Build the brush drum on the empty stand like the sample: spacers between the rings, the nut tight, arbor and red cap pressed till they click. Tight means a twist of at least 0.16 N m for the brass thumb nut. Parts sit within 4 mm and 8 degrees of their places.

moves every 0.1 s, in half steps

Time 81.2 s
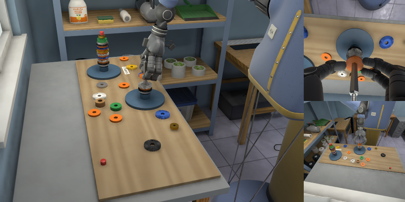C531 R500635532472596492528500404038t500468659i515529660m485529661e523497633

R504544498i500496499
R502528498
R502512498
Rt500504499
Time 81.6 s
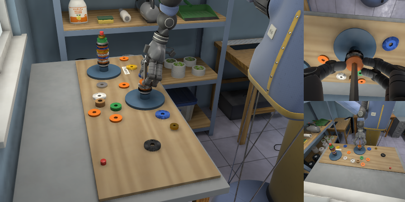C531 R500640532471595492528500404038t500468659i515529660m485529661e520502632

hold
hold
Rt500502499i500498499m500498499
R502496498t500500499i500499500m500500501
R502494498t500498500i500502500m500502500
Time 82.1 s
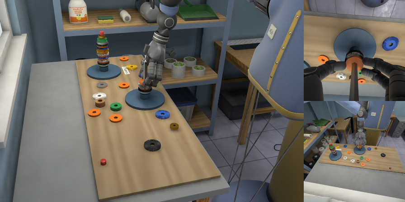C531 R500640532471595492528500404038t500468659i515529660m485529661e520502632

R502490498t500497500i500503500m500503500
R502476498t500495501i500506501m500507500
R502456498t500493507i500510509m500511508e521474513
R502426498504500492500t500492509m500509508e535454514
